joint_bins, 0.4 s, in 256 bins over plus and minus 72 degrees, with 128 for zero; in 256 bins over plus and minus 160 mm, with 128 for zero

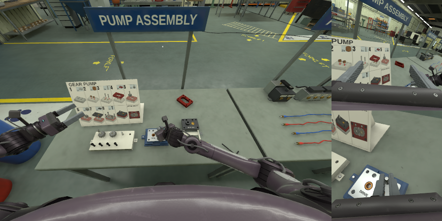R joints 21 34 -64 110 -3 -50 -133, 473 23 62, 63 38 -67, 52 -85 0, 9. L joints -23 39 46 104 -65 31 -131, 458 393 281, 75 -66 -7, -63 -74 24, 110. Torso joints 850. Base. Camera 128 -1 675, 62 -3 -78, -4 -100 0

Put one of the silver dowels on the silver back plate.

128 128 128 129 129 128 128 55 128 128 128 128 128 128 128 255 128 128 128 128
